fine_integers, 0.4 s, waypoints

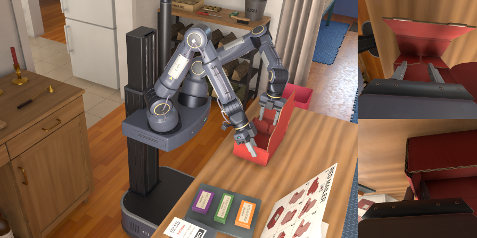R 505 -144 49, 57 -2 -82, 4 100 0, 15. L 484 79 81, -2 -5 -100, 100 -3 -2, 57. Base. Camera 782 -1352 990, -39 74 -55, 87 49 3
50462,-14429,4897,560,25291,-135,1464,48424,7942,8134,22381,21721,-824,5673,0,0,0

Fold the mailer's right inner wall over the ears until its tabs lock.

50779,-14836,4220,709,25348,-165,859,48337,8078,7360,22425,21759,-840,5746,-2,-4,-2
